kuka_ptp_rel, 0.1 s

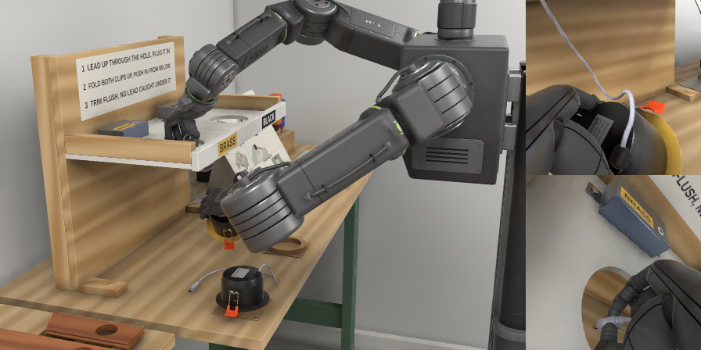R joints 113 -8 -116 74 85 -81 98, 558 73 270, -4 -11 -99, 94 -34 0, 2, tips 15 28 89, 16 47 92, 5 38 53, -8 35 47, -19 35 43. L joints 56 41 -89 113 5 -37 105, 495 -6 117, 11 -62 -78, -96 14 -25, 77, tips 12 3 104, 18 -89 104, 3 -83 106, -10 -83 102, -23 -83 88. Torso joints 842. Base. Camera 1 1207 588, 31 -91 -28, -95 -32 -1

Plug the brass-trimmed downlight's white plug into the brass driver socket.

R: PTP_REL {A1 1.47, A2 0.10, A3 0.47, A4 -0.34, A5 1.31, A6 -0.54, A7 -1.11}
R: GRIP(0.6)
L: PTP_REL {A1 -4.74, A2 0.19, A3 4.83, A4 -0.25, A5 -4.52, A6 2.16, A7 4.46}
L: GRIP(61.9)
